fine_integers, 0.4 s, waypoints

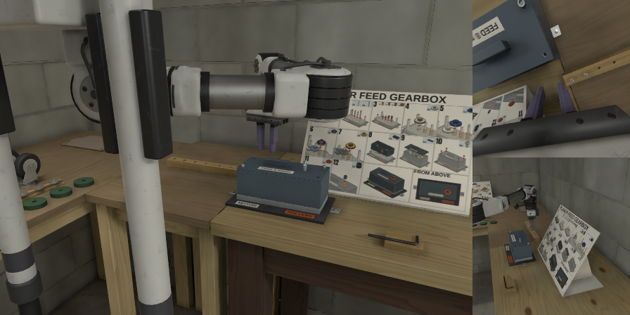R 687 -120 113, 0 0 -100, 17 99 0, 26. Base. Camera -237 -459 399, 86 41 -31, 42 -91 -1
68740,-11956,11338,-2676,-31288,-47,2600,0,0,0

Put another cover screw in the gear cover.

70883,-5823,10174,6598,-30670,-47,2600,2,0,0
